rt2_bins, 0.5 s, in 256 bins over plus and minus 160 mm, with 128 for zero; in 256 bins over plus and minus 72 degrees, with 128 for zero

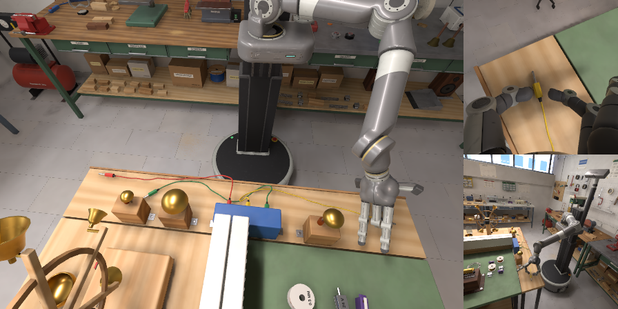R 676 404 35, 36 42 -84, 83 -55 8, 26, tips 0 -26 157, 30 124 157, 0 23 160, -30 123 159. Base. Camera 999 -61 760, -60 -6 -80, -8 100 -1

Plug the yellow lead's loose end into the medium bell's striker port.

0 128 128 111 127 127 129 211 128 128 128 128 128 128 128 128 128 128 128 128 128 128 128
